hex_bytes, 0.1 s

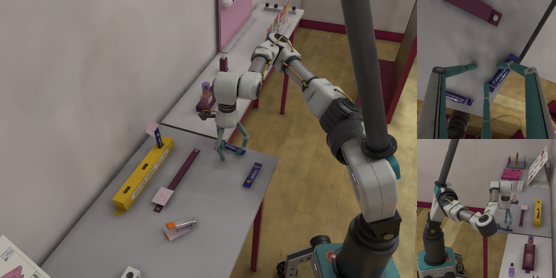R 33 932 941, 1 100 0, 53 0 85, 54, tips 0 -33 199, 29 17 200, -29 17 200. Base. Camera 947, -3 68 74, 100 4 0

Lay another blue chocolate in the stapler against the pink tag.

80F84C79980480A80EB07800800800800800800800800800800800800
